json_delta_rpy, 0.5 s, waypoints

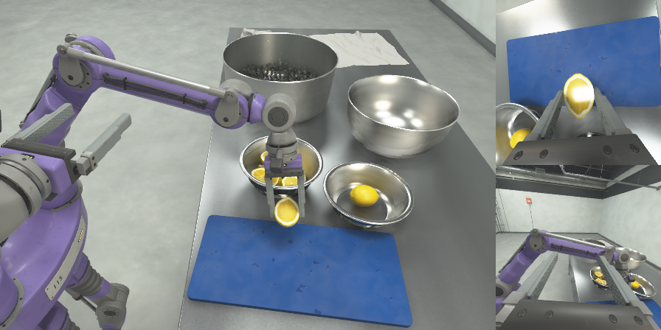R 332 -123 1355, 20 98 -7, 98 -20 -3, 80. L 641 9 1011, 12 -31 -94, -99 6 -15, 56. Camera 559 -545 1639, -1 75 -66, 100 2 1

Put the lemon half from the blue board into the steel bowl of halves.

{"right": {"position": {"x": -0.1, "y": 0.6, "z": 0.2}, "rotation": {"roll": -0.1, "pitch": 0.1, "yaw": 0.0}}, "left": {"position": {"x": 1.3, "y": 94.9, "z": 38.8}, "rotation": {"roll": -0.3, "pitch": 0.1, "yaw": 20.5}, "grip": 0.63}}
